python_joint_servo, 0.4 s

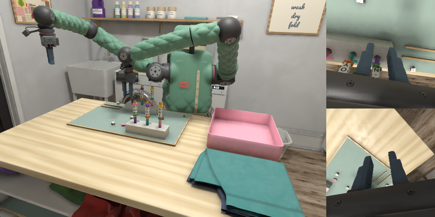R joints 19 121 -11 98 120 -95 52, 519 -738 1150, 0 0 -100, -77 -64 0, 28. L joints 125 -9 -99 98 -57 73 80, 469 -369 980, 0 1 -100, -33 -94 0, 25. Torso joints 478. Camera 1542 -135 1322, -93 -3 -36, -5 100 3
right.servo_j([0.330, 2.112, -0.187, 1.710, 2.098, -1.665, 0.905])
right.gripper.move(0.028)
left.servo_j([2.177, -0.163, -1.736, 1.706, -0.987, 1.265, 1.389])
left.gripper.move(0.025)
torso.move(0.478)

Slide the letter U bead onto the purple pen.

right.servo_j([0.335, 2.113, -0.189, 1.712, 2.098, -1.666, 0.905])
left.servo_j([2.079, -0.195, -1.795, 1.552, -1.056, 1.283, 1.184])
